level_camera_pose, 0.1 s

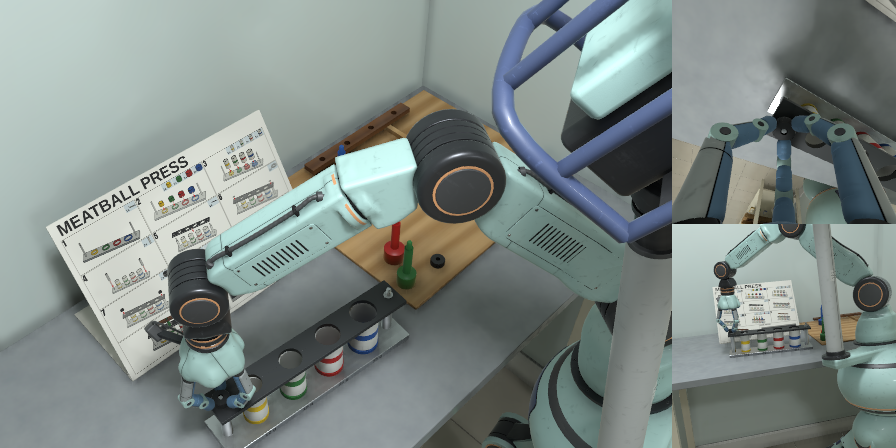R -177 1006 606, 0 100 -1, 79 1 61, 21, tips 0 -18 146, 16 10 146, -17 10 146. Base. Camera 1128, 0 73 69, 100 0 0
R456752402500600499579501561021t500500500i500500500m500500500 B500500500

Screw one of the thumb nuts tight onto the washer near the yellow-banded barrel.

R456752402500600499593500537006t500515493i481491490m517488490
